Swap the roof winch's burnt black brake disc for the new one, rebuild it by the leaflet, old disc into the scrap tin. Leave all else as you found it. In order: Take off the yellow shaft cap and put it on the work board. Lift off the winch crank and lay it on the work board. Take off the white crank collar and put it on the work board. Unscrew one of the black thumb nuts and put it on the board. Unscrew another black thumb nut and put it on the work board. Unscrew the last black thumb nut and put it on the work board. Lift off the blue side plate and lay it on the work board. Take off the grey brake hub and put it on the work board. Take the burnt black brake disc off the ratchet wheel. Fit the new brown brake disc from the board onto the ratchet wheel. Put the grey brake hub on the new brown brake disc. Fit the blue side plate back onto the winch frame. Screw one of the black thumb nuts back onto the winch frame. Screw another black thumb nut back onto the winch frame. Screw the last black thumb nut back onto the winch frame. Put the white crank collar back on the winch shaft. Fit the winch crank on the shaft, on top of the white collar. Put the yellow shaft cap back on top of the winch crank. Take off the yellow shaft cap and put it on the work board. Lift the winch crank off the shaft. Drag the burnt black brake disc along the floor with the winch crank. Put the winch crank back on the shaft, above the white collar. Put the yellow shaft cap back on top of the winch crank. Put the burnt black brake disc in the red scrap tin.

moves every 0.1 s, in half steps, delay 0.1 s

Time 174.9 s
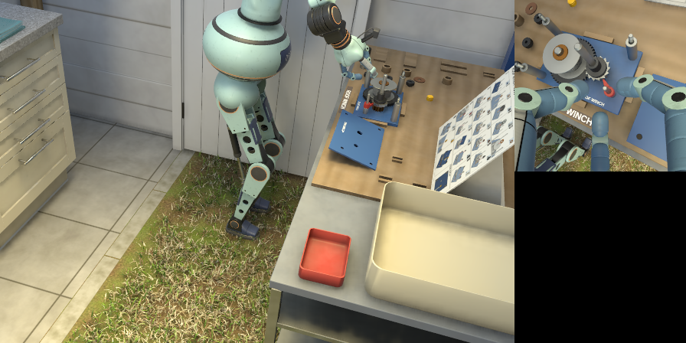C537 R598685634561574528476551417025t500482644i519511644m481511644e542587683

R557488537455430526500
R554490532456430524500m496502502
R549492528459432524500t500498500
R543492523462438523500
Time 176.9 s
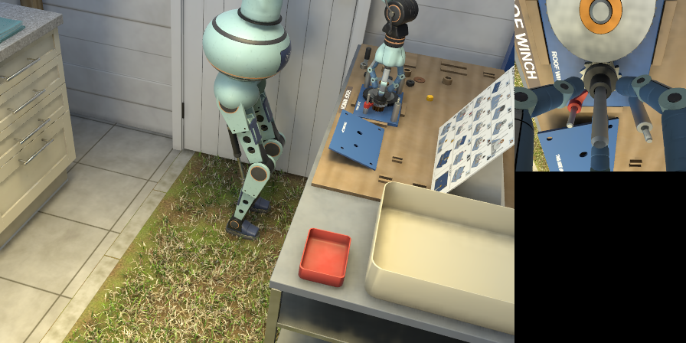C537 R615706645500600500569500428037t500473647i523513647m477513647e570589698

R500518500
hold
hold
hold
Rt500505500i495497500m505497500
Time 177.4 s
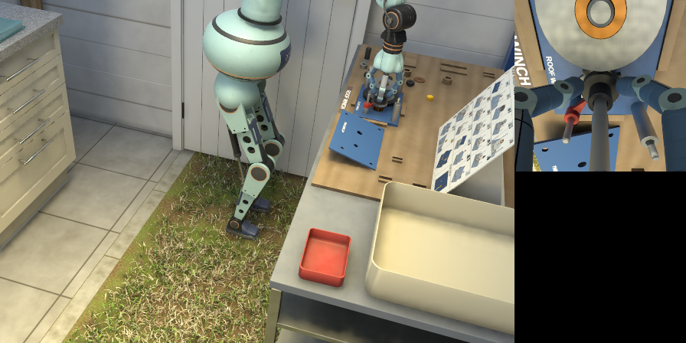C537 R615709645500600500569500428037t500473647i523513647m477513647e572591696

hold
Rt500505500i495497500m505497500
Rt500505500i494497499m505497499
Rt500505500i495497499m505497499
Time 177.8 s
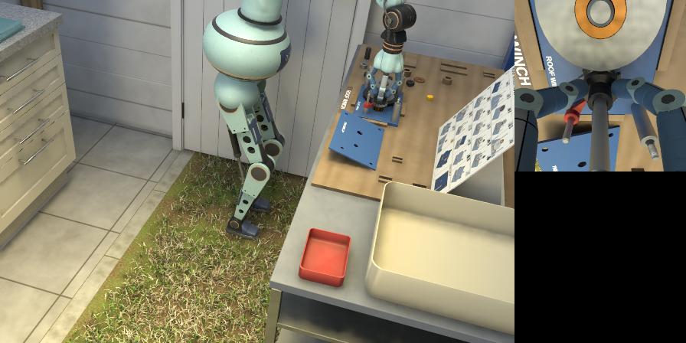C537 R615709645500600500569500428026t500479647i518510647m482510647e572591696

Rt500505500i495497500m505497500
Rt500503500i499500500m500501500
Rt500505497i492496496m507496496
Rt500511494i485491491m514492491
Rt500515492i480488487m519489488
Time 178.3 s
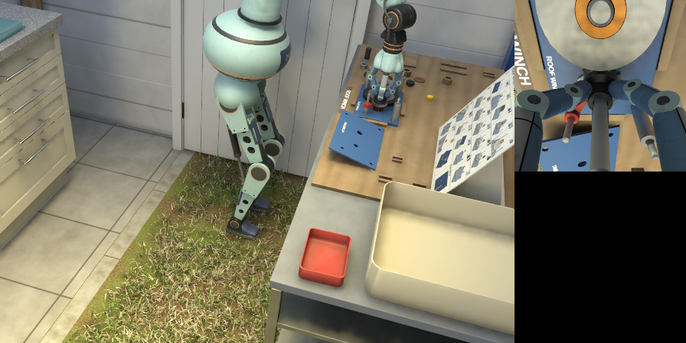C537 R615709645500600500569500428020t500482647i515509647m484509647e572591696

Rt500514493i481489488m518490489
Ri482489489m518490490
hold
Rm517490490
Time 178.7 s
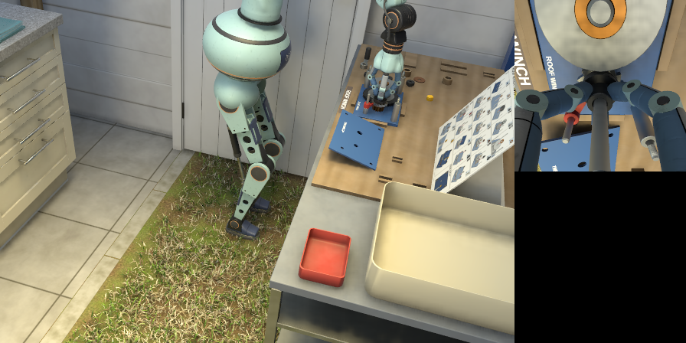C537 R615709645500600500569500428017t500483646i514509646m485508645e572591696

hold
R500486500
R500464500
R500444500
R500434500
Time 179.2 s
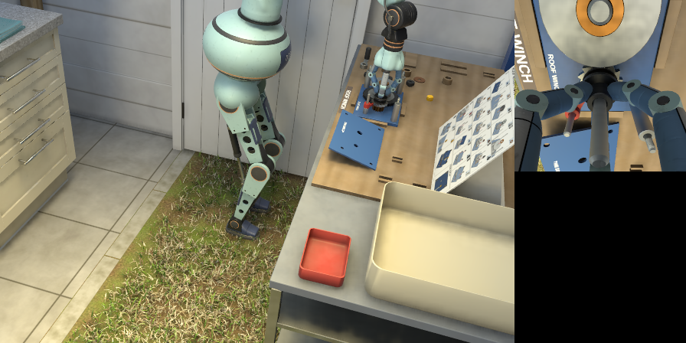C537 R615706645500600500569500428017t500483646i514508646m485508645e571589697

R500432500
R500434500
R505434504
R513438510
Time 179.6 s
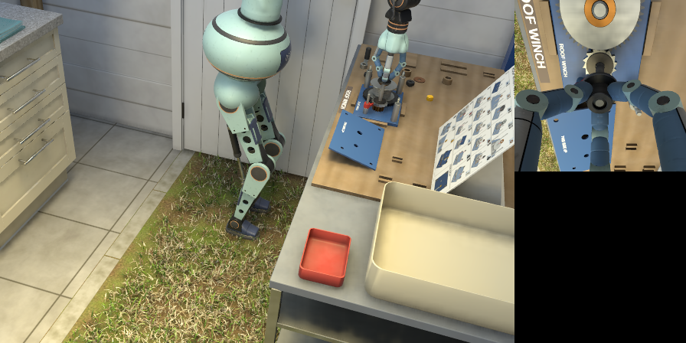C537 R615693645500600499569499428017t500483646i514508646m485508645e567583702

R535456527
R564486552
R586512569
R592526574
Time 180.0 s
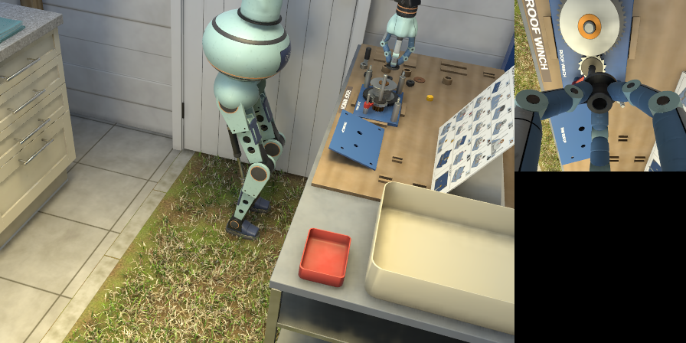C537 R621682649500600499569499428017t500483646i514508646m485508645e568581706

R594530575
R590532573
R592532574i483488489m517491491
R590534573
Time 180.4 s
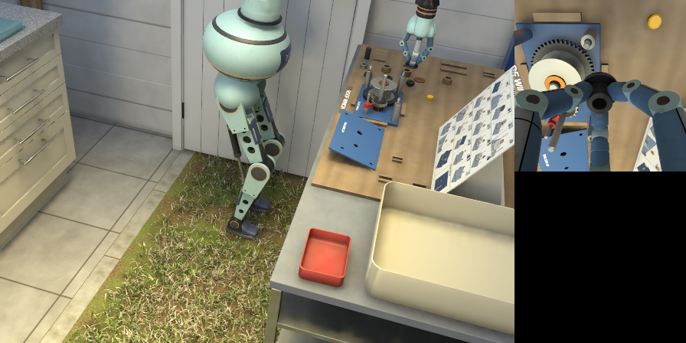C537 R643689668500600500569500428017t500483646i514508646m485508645e579587711

R587540570
R587550570
R578564563
R562578551
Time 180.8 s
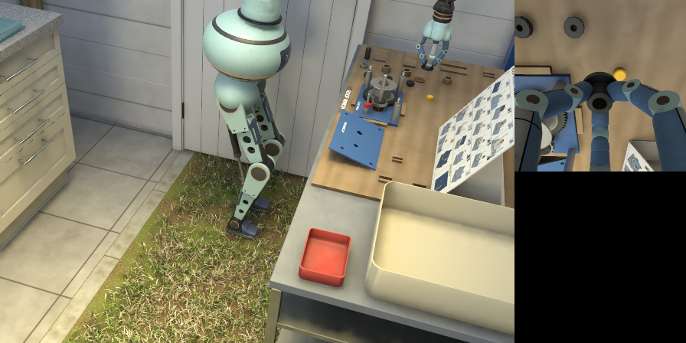C537 R662697683499600500569500428017t500483646i514508646m486508646e591597716

R543584533
R519580515
R503566502
R498546499
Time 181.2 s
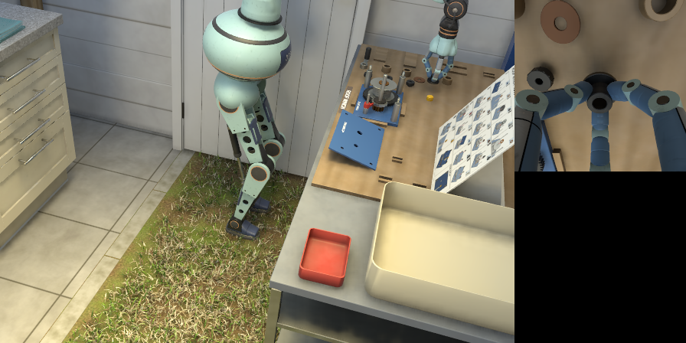C537 R672713691499600500569500428017t500483646i514508646m486508646e600611718

R498524499
R498508499
hold
R500502500
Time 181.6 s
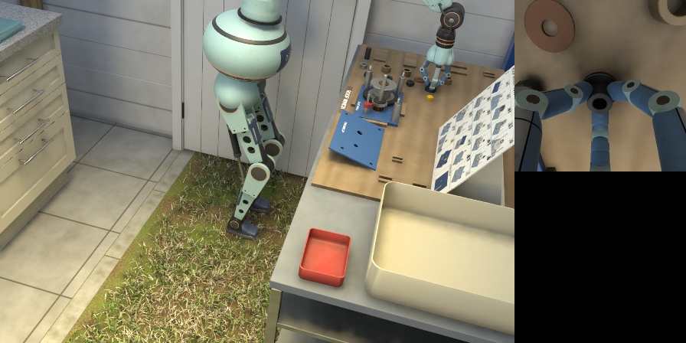C537 R672721691500600500569500428017t500483646i514508646m486508646e602614718

hold
Rt500507497i491494495m509495496
Rt500501500i499500500m501500500
Rt500498500i502501500m498501500
Rt500496500i503502500m497502500
Rt500492500i508504500m493504500
R500502500t500492500i508505500m493504500
Rt500495500i506503500m495503500
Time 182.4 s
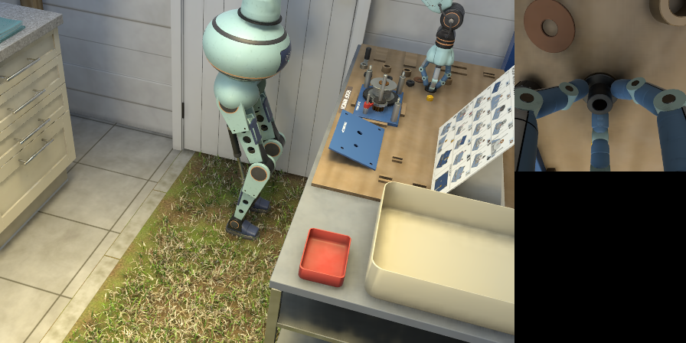C537 R672721691500600500569500428029t500477646i519511646m481511646e602614718

Ri502501500
hold
hold
R500478500t500496500i503502500m497502500
R498454499
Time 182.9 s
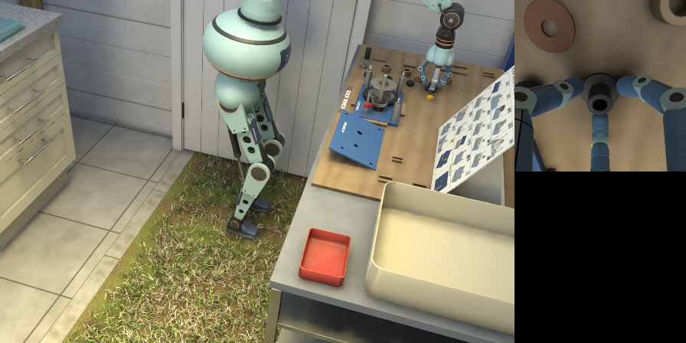C537 R672721691500600500569500428037t500473646i523513646m477513646e602614718

R494432495
R484422485
R462424468
R438434449
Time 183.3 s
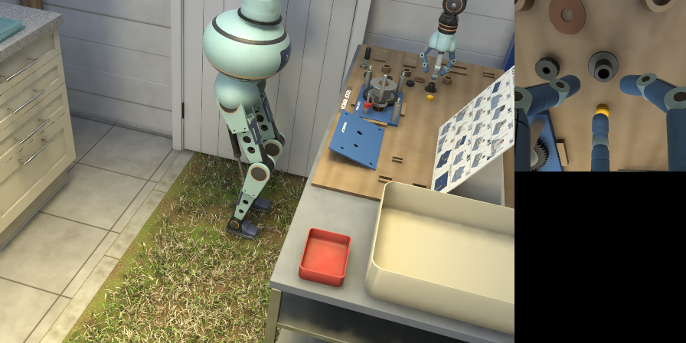C537 R670708690501600500569499428044t500470646i526515646m474515646e598606718

R427446441
R424454438
R421460436
R419466435
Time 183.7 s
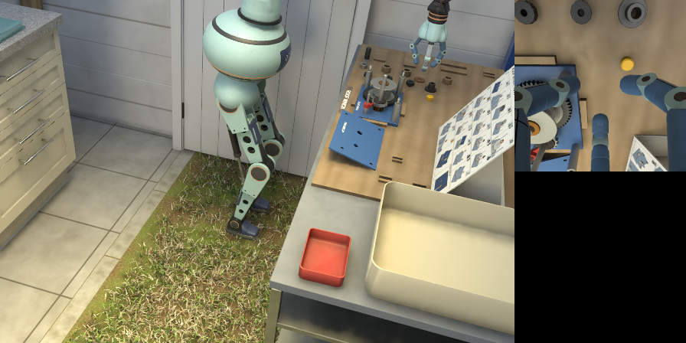C537 R653695676501600500569499428044t500470646i526515646m474515646e587593714

R417470433
R417472433
R417472433
R417470433
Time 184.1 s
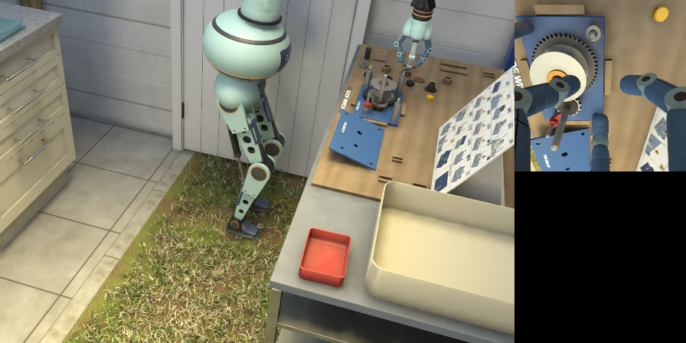C537 R635688661501600500569499428044t500470646i526515646m474515646e576585709

R422474437
R429476442
R444482454
R463488469
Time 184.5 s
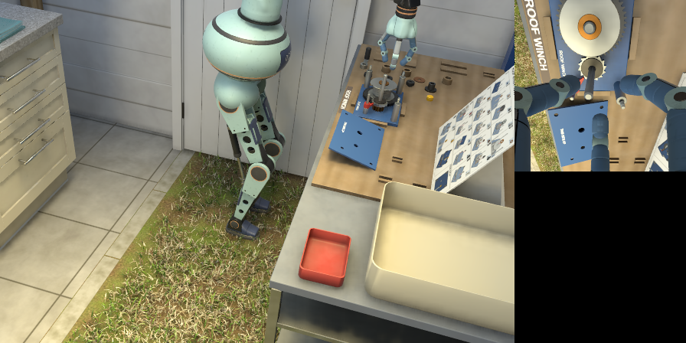C537 R620683649501600500569500428044t500470646i526515646m474515646e567581705

R484494485
hold
R500500500
hold
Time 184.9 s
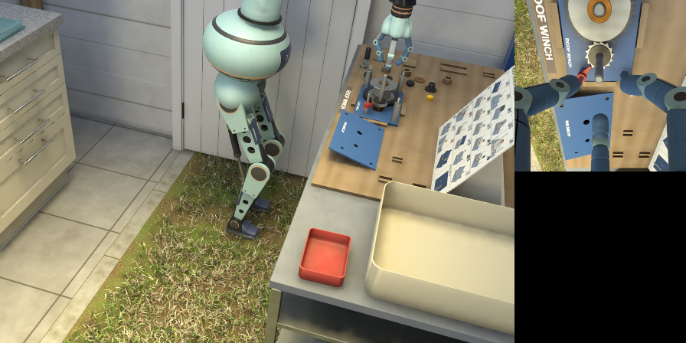C537 R616681645500600500569500428044t500470646i526515646m474515646e564580704

hold
hold
R500520500
R500542500
R500562500
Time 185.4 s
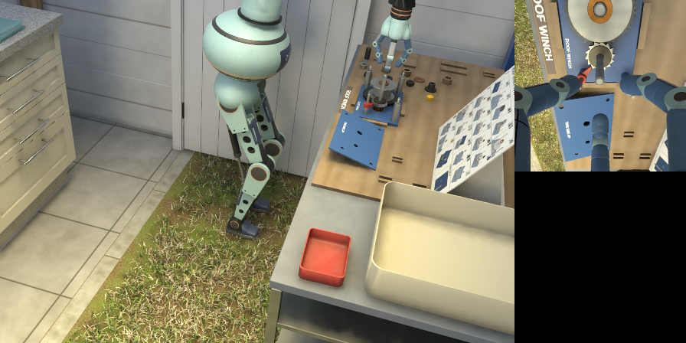C537 R615684645500600500569500428044t500470646i526515646m474515646e565580704

R500570500
R500574500
R500574500
R499568502
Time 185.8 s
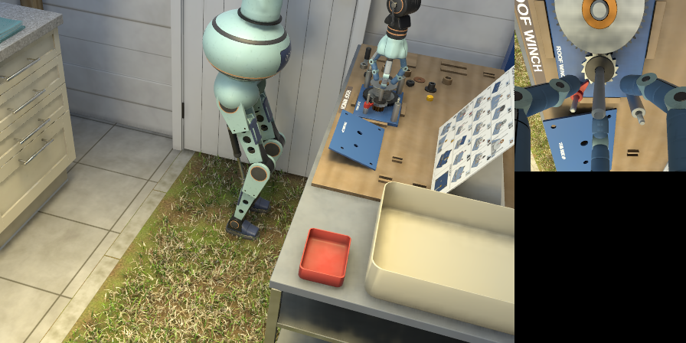C537 R616699645500600500569500428044t500470646i526515646m474515646e569586700

R499562502
R499546502
R500528500
R500514500
